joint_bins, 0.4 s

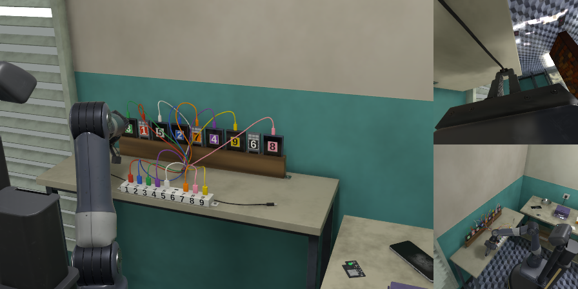R joints -21 24 82 41 62 99, 477 299 911, 5 64 -77, -100 8 0, 15. Torso joints 305. Base. Camera -868 -686 1639, 87 32 -38, 34 -94 -2

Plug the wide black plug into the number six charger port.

137 151 52 86 206 126 0 128 128 128 128
